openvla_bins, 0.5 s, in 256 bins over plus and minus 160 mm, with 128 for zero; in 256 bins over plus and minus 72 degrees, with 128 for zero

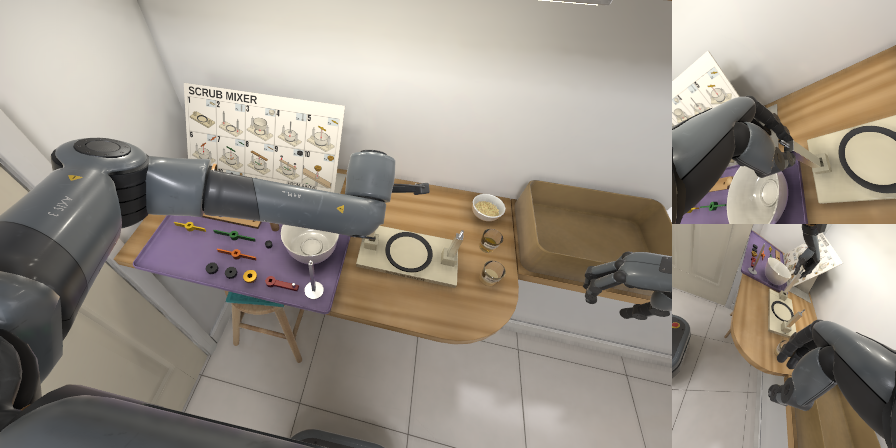R 470 134 560, 1 61 79, -77 -50 39, 35, tips 17 21 123, 26 72 125, 6 73 124, -13 41 67. L 73 -33 729, 5 64 77, 7 77 -64, 2, tips 16 -34 124, 25 -60 125, 6 -45 63, -14 -43 56. Base. Head 11 53. Camera 711, 0 -61 -80

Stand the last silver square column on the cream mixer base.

128 128 128 128 128 128 93 128 128 128 128 128 128 128 128 128 128 128 128 130 132 132 128 129 127 1 127 135 131 128 122 131 128 128 129 128 128 129 128 128 128 128 128
